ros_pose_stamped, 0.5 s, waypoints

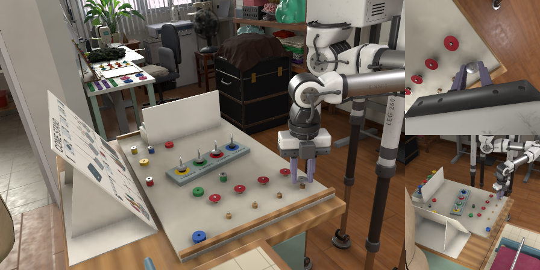R 537 193 41, 0 0 -100, -84 54 0, 27. Base. Camera 1040 666 501, -41 -80 -44, -86 50 -10
pose: {position: {x: 0.5373, y: 0.1926, z: 0.0415}, orientation: {x: -0.479, y: 0.878, z: -0.001, w: 0.000}}
gripper: {position: 0.0268}
base: {forward: 0.0000, left: 0.0000, turn_left: 0.000}

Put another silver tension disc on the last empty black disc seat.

pose: {position: {x: 0.5585, y: 0.0101, z: 0.0889}, orientation: {x: -0.475, y: 0.880, z: 0.001, w: 0.000}}
gripper: {position: 0.0008}
base: {forward: -0.0001, left: 0.0001, turn_left: 0.000}
